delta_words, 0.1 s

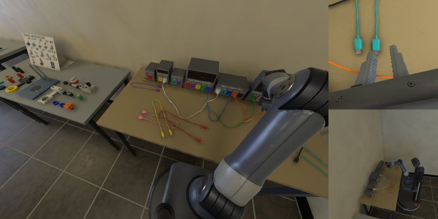R 568 495 329, 36 86 -35, -70 0 -71, 25. Base. Camera 593, 0 79 61, 100 0 0

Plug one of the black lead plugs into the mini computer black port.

R right 14 down 1 near 22 cw 15 B500500500
